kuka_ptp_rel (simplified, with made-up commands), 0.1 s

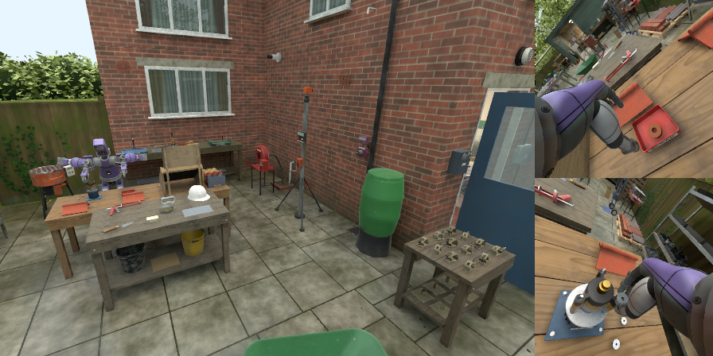R joints 152 51 -108 127 71 -88 98, 492 -177 978, 0 0 -100, 92 -39 0, 19, tips 15 30 124, 23 64 125, 6 64 125, -10 41 61. L joints 138 66 -87 127 69 -85 60, 494 231 1003, 3 9 -100, -100 -1 -3, 49, tips 15 -3 124, 15 -90 125, 6 -44 74, -10 -40 66. Torso joints 335. Base. Camera 4045 544 2097, -85 40 -34, 42 91 1

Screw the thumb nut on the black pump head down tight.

R: PTP_REL {A1 -1.09, A2 -3.98, A3 0.44, A4 -3.68, A5 3.72, A6 -5.77, A7 10.60}
R: GRIP(4.0)
R: SET_thumb({thumb_x 0.9, thumb_y 1.7, thumb_z -0.9})
R: SET_middle({middle_x 0.1, middle_y -1.7, middle_z -1.1})
L: PTP_REL {A1 0.03, A2 0.03, A3 0.01, A4 0.05, A5 0.02, A6 -0.02, A7 0.01}
